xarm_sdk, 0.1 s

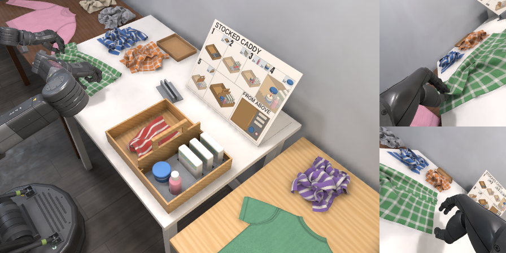R 525 -8 909, 21 -1 -98, 98 -1 21, 43, tips 15 17 123, 25 75 126, 5 75 126, -10 40 65, -22 40 58. L 538 313 879, 44 -4 -90, -89 9 -44, 0, tips 13 -36 125, 24 -48 125, 7 -50 127, -10 -43 56, -22 -42 51. Base. Camera 200 -1038 1805, 41 51 -76, 78 -63 1
right.set_servo_cartesian([525.1, -7.9, 909.2, 167.8, 0.2, 89.3])
right.set_gripper_position(380)
right.move_thumb(14.5, 17.5, 123.4)
right.move_index(25.2, 75.2, 125.8)
right.move_middle(5.1, 75.5, 126.0)
right.move_ring(-9.6, 39.9, 65.5)
right.move_little(-21.8, 40.2, 58.3)
left.set_servo_cartesian([537.9, 313.4, 879.0, -154.0, 0.3, -95.8])
left.set_gripper_position(0)
left.move_thumb(13.0, -36.0, 125.4)
left.move_index(24.5, -47.6, 124.8)
left.move_middle(6.9, -50.5, 126.9)
left.move_ring(-10.3, -43.1, 56.2)
left.move_little(-21.8, -41.7, 51.1)
base.move(0.0, 0.0, 0.0)

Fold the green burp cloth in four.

right.set_servo_cartesian([553.7, -13.8, 914.7, 174.0, -0.1, 89.8])
right.set_gripper_position(369)
right.move_thumb(15.4, 18.3, 124.2)
right.move_index(24.2, 75.2, 125.8)
right.move_middle(5.8, 75.0, 126.1)
right.move_ring(-9.6, 40.2, 65.5)
right.move_little(-20.7, 39.2, 59.2)
left.set_servo_cartesian([538.1, 313.7, 878.8, -154.1, 0.3, -95.8])
left.move_thumb(20.0, -78.3, 102.9)
left.move_index(17.3, -30.4, 115.8)
left.move_middle(3.6, -29.6, 113.4)
left.move_ring(-10.5, -43.4, 56.1)
left.move_little(-21.3, -41.6, 51.1)
